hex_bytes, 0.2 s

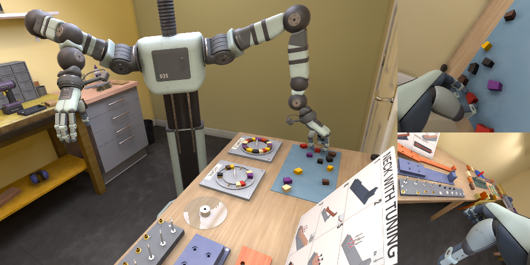R -355 253 602, 0 100 0, 1 0 -100, 81, tips 13 -10 103, 18 89 104, 3 90 105, -11 90 102. L 424 509 824, 0 100 -1, -79 0 62, 15, tips 12 -21 104, 13 -59 105, 5 -37 62, -8 -34 55. Base. Camera 526, -4 43 90, 100 9 0

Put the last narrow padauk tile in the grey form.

800800800800800800000800800800800800800800800800800800800800800800800800800E2D8017EA80080181A800800800800800800800800800800
